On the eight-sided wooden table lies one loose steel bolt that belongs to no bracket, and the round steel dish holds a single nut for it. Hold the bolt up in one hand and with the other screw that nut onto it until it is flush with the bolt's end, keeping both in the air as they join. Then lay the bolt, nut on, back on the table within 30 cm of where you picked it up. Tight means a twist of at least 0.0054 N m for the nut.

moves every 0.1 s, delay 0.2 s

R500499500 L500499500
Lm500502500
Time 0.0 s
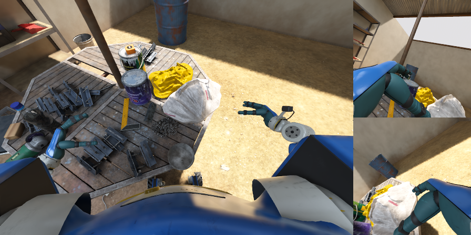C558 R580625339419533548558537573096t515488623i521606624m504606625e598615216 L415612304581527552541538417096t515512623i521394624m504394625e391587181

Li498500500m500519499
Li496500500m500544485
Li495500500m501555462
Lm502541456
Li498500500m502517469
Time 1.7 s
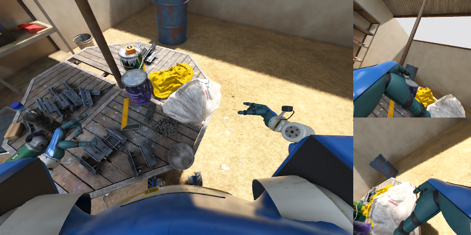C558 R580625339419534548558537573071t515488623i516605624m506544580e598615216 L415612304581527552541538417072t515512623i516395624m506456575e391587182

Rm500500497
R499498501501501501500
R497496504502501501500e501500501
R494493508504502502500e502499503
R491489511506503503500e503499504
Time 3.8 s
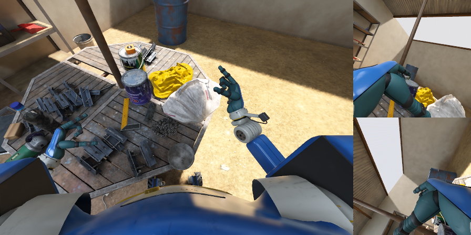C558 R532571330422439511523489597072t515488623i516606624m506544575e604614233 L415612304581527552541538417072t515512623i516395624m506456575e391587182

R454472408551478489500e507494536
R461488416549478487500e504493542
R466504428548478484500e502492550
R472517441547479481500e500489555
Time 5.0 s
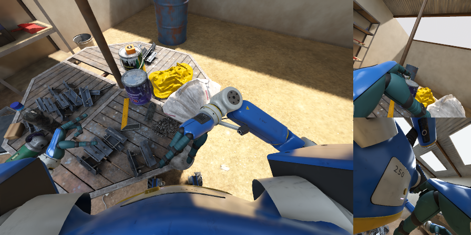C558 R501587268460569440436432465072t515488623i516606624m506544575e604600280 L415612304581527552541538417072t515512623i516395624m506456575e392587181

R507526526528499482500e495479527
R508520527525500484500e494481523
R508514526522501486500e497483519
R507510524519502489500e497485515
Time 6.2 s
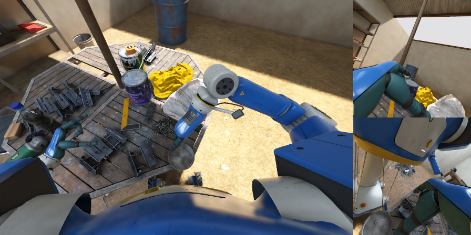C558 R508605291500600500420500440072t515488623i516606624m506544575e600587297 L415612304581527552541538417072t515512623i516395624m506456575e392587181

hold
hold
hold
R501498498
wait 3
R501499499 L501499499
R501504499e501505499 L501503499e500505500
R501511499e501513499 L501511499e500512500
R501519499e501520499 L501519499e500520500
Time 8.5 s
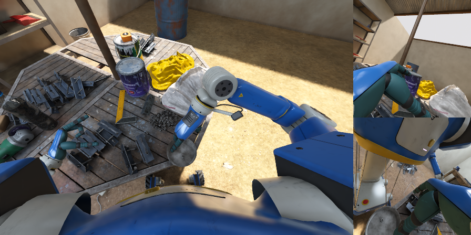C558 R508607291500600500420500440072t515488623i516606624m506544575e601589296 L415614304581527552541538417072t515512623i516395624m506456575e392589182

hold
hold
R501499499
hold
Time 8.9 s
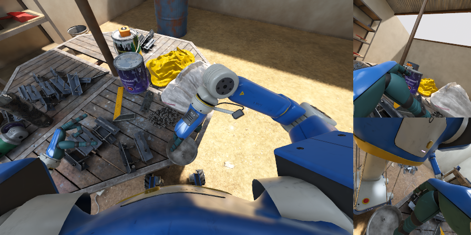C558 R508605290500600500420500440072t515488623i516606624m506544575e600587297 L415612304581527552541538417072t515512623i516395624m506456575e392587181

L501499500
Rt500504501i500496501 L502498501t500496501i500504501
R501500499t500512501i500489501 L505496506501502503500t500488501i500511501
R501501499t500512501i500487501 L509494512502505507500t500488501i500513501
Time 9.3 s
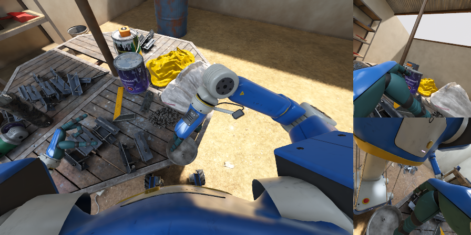C558 R508605290500600500420500440070t515489623i516604624m506544575e600587297 L415612304581527552541538417071t515511623i516396624m506456575e392587181

R501503500t500512499i500487495 L514491521503509512500t500488499i500513495
R500504500t500510493i500487487 L517489526503511515500t500490493i500513487
R500504500t500512486i500487483 L519488529504512516500t500488486i500513483
R500505499t501511484i501490488 L520487530504512516500t501489484i501510488
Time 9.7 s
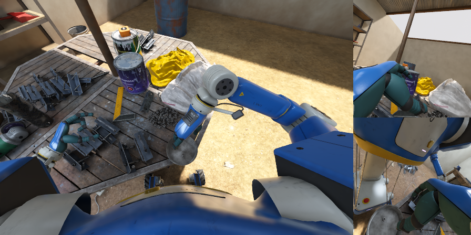C558 R508606291500600500420500440048t515503624i516587622m506544575e600587297 L419611310581534547530544415048t515497624i516413622m506456575e387587186

R501505499t501511489i501490495 L521487530504512516500t501489489i501510495
R501506499t501512494i501490499 L521487529504512517500t501488494i501510499
R501507499i501495500 L521488530504512517500t501490498i501505500
R501507499t501508499i501495500 L521488529504512516500t501492499i501505500
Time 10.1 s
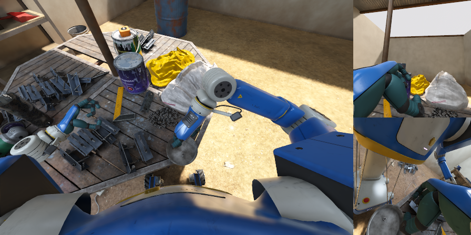C558 R508608291500600500420500440023t517520607i517571608m506544575e601588295 L427607322579551535503553415023t517480607i517429608m506456575e373580208

R501508499t500500499i501496498m500500499 L521487530504512516500t500500499i501504498m500500499
R501508499t500497500i500498500 L521487529504512516500t499504500i500502500
R501509499t500501500 L521487529504512517500t500499500e491473553
R501509499 L521487529504511517500
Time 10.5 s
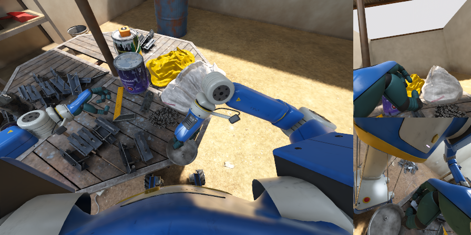C558 R508612290500600500420500440016t517524606i518566607m506544574e601590294 L435603333571565525478555420016t517476606i518434607m506456574e366570228

R501509499t500504500m500500501 L521487529504512517500t501496500m500500501
R501509500t500506498i501492497m500500499 L521486529504512516500t500494498i501508497m500500499
R501509500t500501500i500499500m500500501 L522486529504512516500t500499500i500501500m500500501
R501509499i500501500 L522487530505512517500i500499500
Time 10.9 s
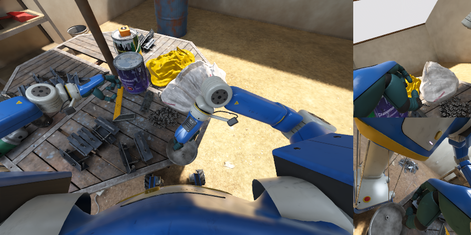C558 R508615290500600500420500440013t517527606i517566608m506544574e602591293 L441600343561577519457552427013t517473606i517434608m506456574e365562242

R501508499m500500501 L522487529505512517500m500500501
R500507499 L523487529504512516500
R500507499 L523487529504512516500
R500507499 L523488529504512517500
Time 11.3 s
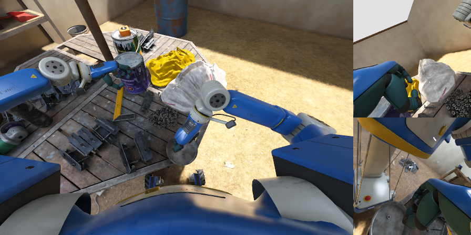C558 R508619290500600500420500440012t517528606i518566607m506544575e602592291 L450596355544589515433543440012t517472606i518434607m506456575e370554265

R501506499 L522489528505512517500
R501505499 L523491528504512516500
R501505499 L523502530504512516500
R501505500 L524514531504511516500
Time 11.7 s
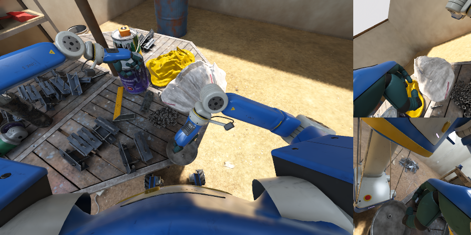C558 R508622290500600500420500440012t517528606i518566607m506544575e602593289 L457593366526595514416530454012t517472606i518434607m506456575e379551282

R500504500 L523530529504510514500
R500504499 L521541527504509512500
R500503499 L518549523503508511500
R500503499 L517550522503507510500
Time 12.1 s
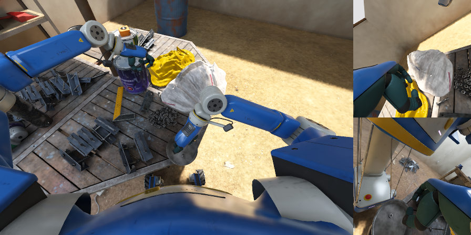C558 R508624290500600500420500440012t517528606i518566607m506544575e602594289 L465603378510598516407515468012t517472606i518434607m506456575e392554297

R500503499 L516548521503506509500
R500503499 L515545519503505508500
L512537515502504507500
R500501500 L509526510502503505500
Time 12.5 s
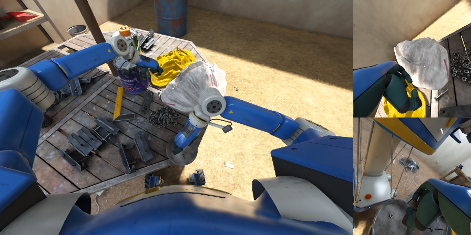C558 R508625290500600500420500440012t517528606i518566607m506544575e602595288 L471622387499598519403504476012t517472606i518434607m506456575e406562305

R500500499 L505513506
L502505502501501501500
hold
hold
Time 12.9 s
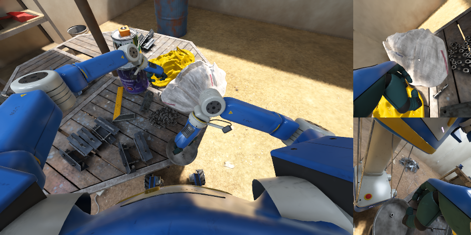C558 R508626290500600500420500440012t517528606i518566607m506544575e602595288 L473629390496598520402500479012t517472606i518434607m506456575e413565307

L500498498
hold
hold
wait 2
R499499500 L499497499
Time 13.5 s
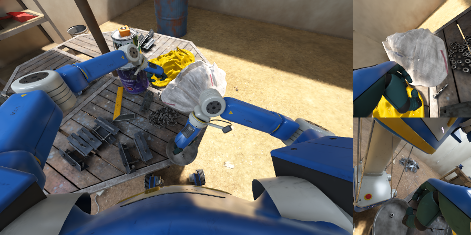C558 R508626290500600500420500440012t517528606i518566607m506544575e602595288 L473629390496598520402500480012t517472606i518434607m506456575e413565307

hold
hold
L500498499
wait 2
R500509500 L499509499
R500521501 L498520499
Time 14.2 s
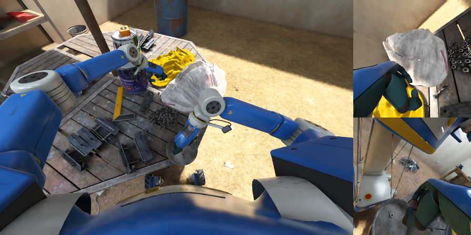C558 R508626290500600500420500440012t517528606i518566607m506544575e602595288 L473629390496598520402500480012t517472606i518434607m506456575e413565307

R500533501 L498533499500499500500
R500537502500499500500 L498536499
R500534501 L498534499
R500526500 L498526499
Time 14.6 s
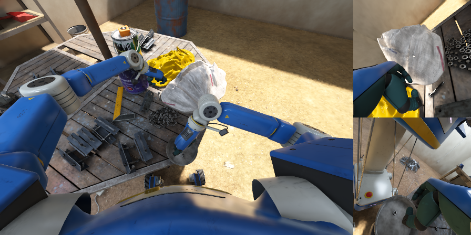C558 R508637291500600499420500440012t517528606i518566607m506544575e602598284 L472640390495598520402500479012t517472606i518434607m506456575e415571307

R500518499 L499518499
R500514499 L500513499
R500512499 L500511499
R500511499 L500511499
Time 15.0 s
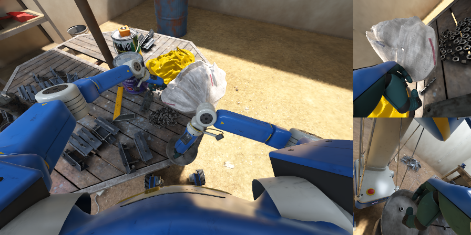C558 R508646291500600499421500439012t517528606i518566607m506544575e601601282 L472649390495598520402500479012t517472606i518434607m506456575e419576306

R500507500
L501502499
hold
hold
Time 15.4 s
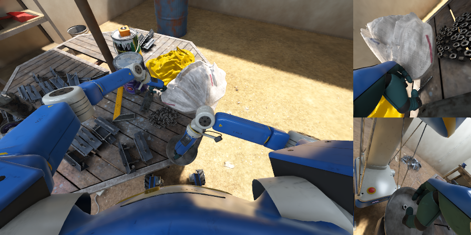C558 R508649291500600499421500439012t517528606i518566607m506544575e601602281 L472652390495598520402500479012t517472606i518434607m506456575e421577306

R499501499 L500501499t500498500i500501500
R499504499 L500504499t501495498i501504498m500500498
R499507499500501500500 L501506499t500498499i500502499m500500499
R499507500 L501507499t501495498i501505498m500500497
R499507499 L500507499t500501501i500500501m500500501
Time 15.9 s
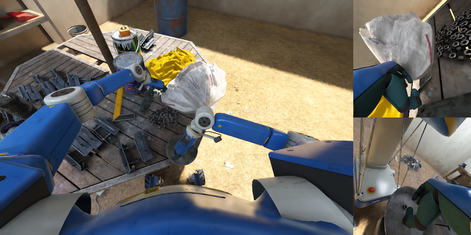C558 R508651291500600500420500439012t517528606i518566607m506544575e601602280 L472654390495598520402500479008t518469605i518437606m506456573e422578306

R499507499501501500500 L500507499t500497500i500503500m500500499
L500504500t500503501i499497502m500500502
Li499497502
Lt500503501i499496502
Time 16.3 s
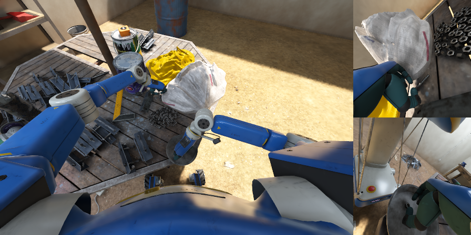C558 R508654291500600500420500441012t517528606i518566607m506544575e601604279 L472657390495598520402500479005t518467605i518438607m506457573e424580306

hold
hold
R500502500 L500501499
R500505500 L500504499
R500507499 L500506499
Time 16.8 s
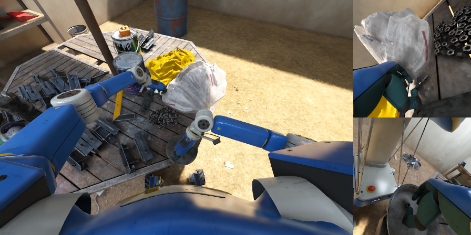C558 R508654291500600500420500441012t517528606i518566607m506544575e601604279 L472657390495598520402500479010t518470606i517435609m506457574e424580306

R500506499 L500506499i500500499
R500506499 L500506499i500501499
R500505500 L500506499
R500503500
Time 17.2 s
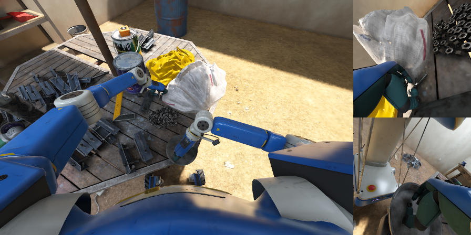C558 R508656291500600500420500441012t517528606i518566607m506544575e600604278 L473659390495598520402500479010t518470606i517434608m506457574e426581306

R500501500 Li500501500
L499501498
Ri499501501
hold
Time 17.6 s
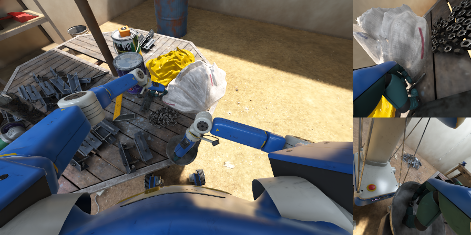C558 R507657291500600500420500440012t517528606i518565607m506544575e600605278 L473660390496598520402500479010t518470606i518436607m506457574e427582306

R500502500
R500503500i499501502 Li500500501
hold
Ri499502502
Rt500500501
Rt501500501 Li500501501
hold
Rt501505501i500497502 Lt500495500i501505501
Ri500496501 L499501499
R500504500t500504500i500496501 Li501505500
Rt500502500i501495501 Lt500498500i500505500
Li500505500
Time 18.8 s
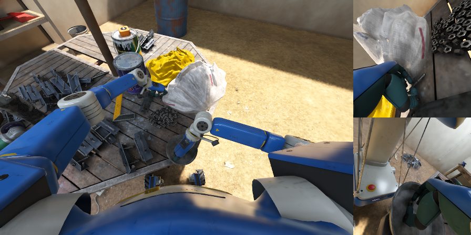C558 R507657292500600500420500440006t518532606i518562607m506544575e600605279 L473660390496598520402500479004t518466607i518440608m506457574e427582306

Rt500502500i500496501 Lt500498500i500504501
Rt500502500i500496501 Lt500498500i501504501
Rt500499500i500499500m500500499 Lt500497500i501505500
Rt500500499m500500497 Lt500500499i500501499
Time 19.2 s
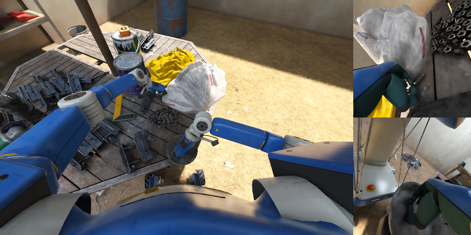C558 R507657291499600500420500441002t518534606i518559607m506544575e600605279 L473660390496598520402500479000t518464607i519445608m506457574e427582307

Rt500501499i500498499 Lt500498498i500503498m500500497
Rm500500497 Lt500497498
Rm500500497 Lm500500497
Lm500500497
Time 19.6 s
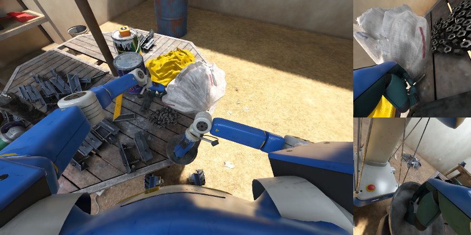C558 R507658291500600500420500441002t518534605i518559606m506544571e600605278 L473660390496598520402500479000t518464606i519446607m506456572e427582306

Rm500500497
Lm500500497
hold
Lt501495498i501505498
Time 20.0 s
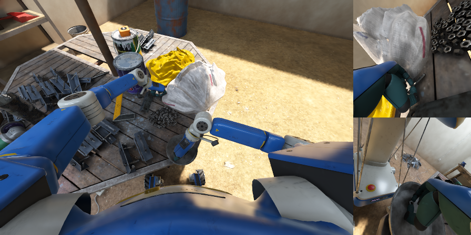C558 R507658291500600500420500441002t518534605i518559606m506544568e600605279 L473660390496598520402500479000t517464606i519446607m507456569e427582306

Lt501491496i501508496m500500498
Lt501489495i502510495m500500497
hold
Lm500499498
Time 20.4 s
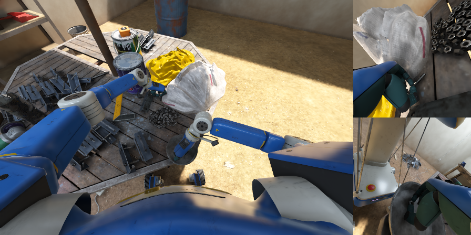C558 R507658291500600500420500441002t518534605i518559606m506544568e600605279 L473660390496598520402500479000t518462606i519446607m507456566e427582306

Lm500499498
hold
R502503501
R502500501 L499498499
R502497501 L499495499
R502493500 L499491500
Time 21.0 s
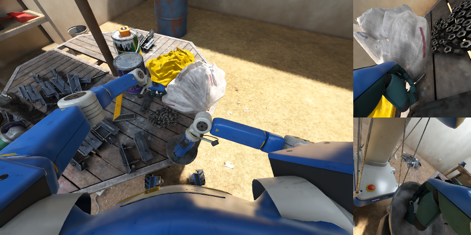C558 R507658291500600500420500441002t518534605i518559606m506544568e600605279 L473660390496598520402500479000t517462606i519446608m507455563e427582306

R501489499500500500500 L500487500t501493497i501508496m500499499
R500484499 L500483499t501496498i501505497
R500481499 L499480499
R500477500 L500477499i501506497
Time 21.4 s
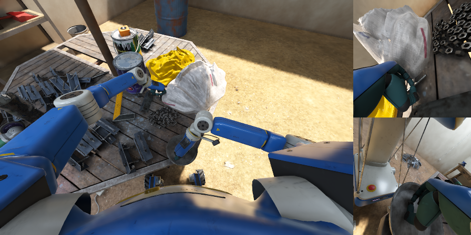C558 R508655291500600500420500441002t518534606i518558607m506544567e601604279 L473657390495598520402500479000t517462606i519446608m507455563e424580306

R500476499 L500476499
R500483499 L500482499
R500492499
hold
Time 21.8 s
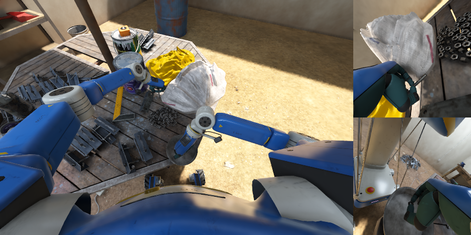C558 R508648291500600500420500441002t518534606i518558607m506544567e601602280 L473650390495598520402500479000t518463606i519446608m507454562e420576306

hold
L500498498
L500498498
hold
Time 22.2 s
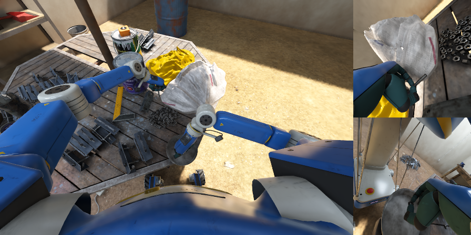C558 R508646291500600500420500441002t518534606i518558607m506544567e601601281 L473648390495598520402500479000t518463606i519447608m507454562e419575306

hold
hold
R501489502501497502500 L501485498500500499500
R502478506502494505500 L501469498500499499500
R504466510503491509500 L502452497500497498500
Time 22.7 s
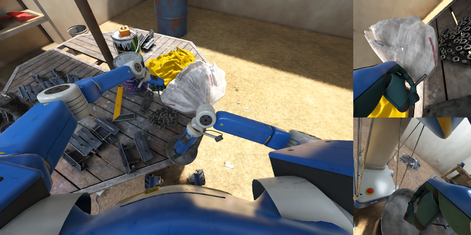C558 R508646291500600500420500440002t518534606i518558607m506544567e601601281 L473648390495598520402500479000t518463606i519447608m507454562e419575306

R505459512503488511500 L502443496499496498500
R506455514503487511500 L502438495499496497500
R506454515504487511500 L502437495499496497500t501494497
R506455516504487512500 L503438495499496497500t500495498e486473498
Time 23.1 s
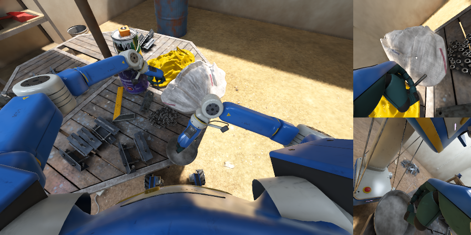C558 R509633295488599503428493431002t518534606i518558607m506544567e604597283 L473631389497598520403502475000t518463606i519447608m507454562e412567307

R506456516504487512500 L503439494499495497500
R506459519505487512500 L505443491499492495500t501495498
R507462522506487511500 L505449488498488493500
R508467525507488511500 L506463486498485490500
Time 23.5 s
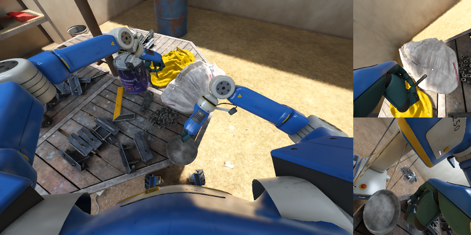C558 R511614303470595505445487418002t518534606i518558607m506544567e606589288 L475605386500598518406506467000t517463606i519447609m507454562e404553305

R508471526507489511500 L506479485498484490500t501494497
R506478522507492509500 L506493487498486491500t501493497i502507496
R504485517505494506500e495499506 L505497490498490493500t501492496i502508495
R503489514504495504500e496501504 L510498490499494495500t501491495i501509494e498482498
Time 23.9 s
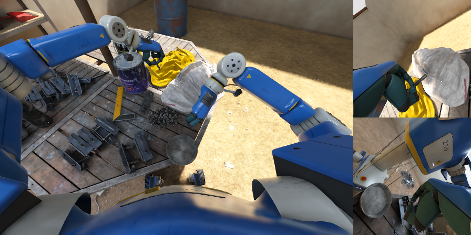C558 R513604312457590507458487410002t518534606i518558607m506544567e606586291 L477596382508598517414515451000t517463606i519447608m507454562e398548302

R503490513504496504500 L511499489499495496500t501495497i500506496e505454501
R504489513505496504500 L506497491499493495500t501496498i500505497e512430500
R505488515505495505500 L501497491498491494500e522422498
R505486517506494506500 L498496491498489494500t501494497i501506496e528430497
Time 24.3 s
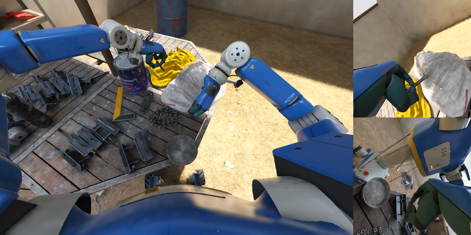C558 R514599318450586510466491406002t518534606i518558607m506544567e605585293 L481596378514598516421521442000t517463606i519447608m507454562e398533300

R505485519506493507500 L499498491499488494500t501495498i501505497e530444497
R506482523507492508500 L501498489498486493500e531454496
R507479528508491509500 L504498485498484491500e533460496
R508477532509490510500 L506497483497482490500e533465496
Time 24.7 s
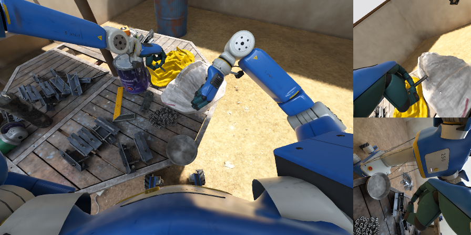C558 R516594326442581511475496403002t518534606i518558607m506544567e603584296 L481595374520597516433526430000t517463606i519447609m507454562e409509299

R509476533510490511500 L506497482498482490500e528473496
R508476532510489511500e492483515 L506497482498482490500e522481497
R507476532510489511500e494478516 L506498482498482489500e515488497
R505478531510490511500e494476516 L507498482497482489500e510493498
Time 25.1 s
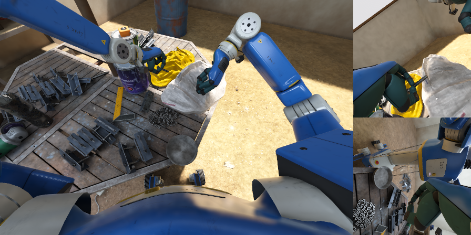C558 R519585338429570512489505401002t518534606i518558607m506544567e599580301 L484594368529594519455531416000t517463606i520447609m507454562e419498297

R502481529511490511500e493479514 L507498482497482489500e506497500
R496489522511491511500t500501500i501497499e491488511 L508497482497483489500e502500501
R489496516512492511500 L508497482498482489500e499504503
R483504509511493510500 L511496483498484490500e499506504
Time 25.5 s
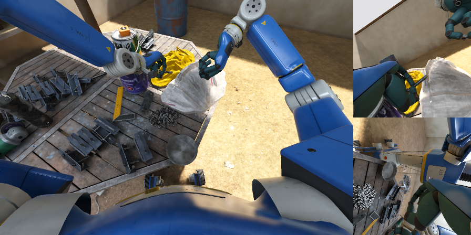C558 R519578350418557509501518402002t518534606i518558607m506544567e597572307 L487594362537590524481533407000t517463606i520447609m507454562e422495296

R479507505511494509500 L514494484498485491500e501506505
R481509502509496507500 L518491488498490494500e503505505
R485507500508497505500 L520490492e504505505
R492503499518492502500 L516491496e503503503
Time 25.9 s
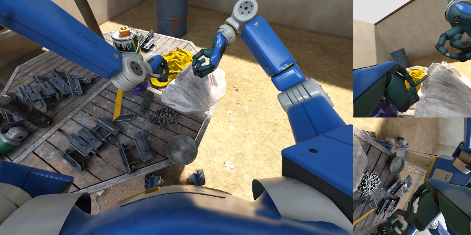C558 R512580353411545509506531405002t518534606i519558607m506544567e593575308 L492592356542586529503531405000t517463606i520447609m507454562e422497298

R496501498531485499500 Lt502495498e502501501
R500499498542480496500
R500499498545480495500
R501499499546479495500
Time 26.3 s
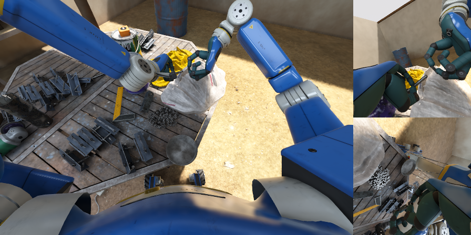C558 R510581352410542509520561424002t518534606i519558607m506544567e593574308 L496590356542586529504531405000t518463606i520447609m507454562e423497298

R500500499546479495500
R501500499545479495500
R500500499544480495500
R500499499532485497500
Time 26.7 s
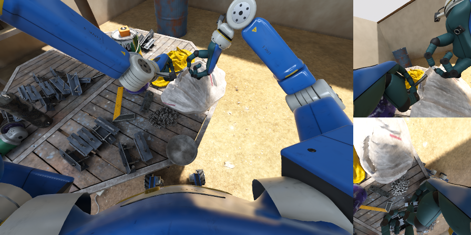C558 R511582353410542510540589480002t518534606i519558607m506544567e600572304 L496590356542586529504531405000t518463606i520447609m507454562e423497298

hold
hold
hold
hold
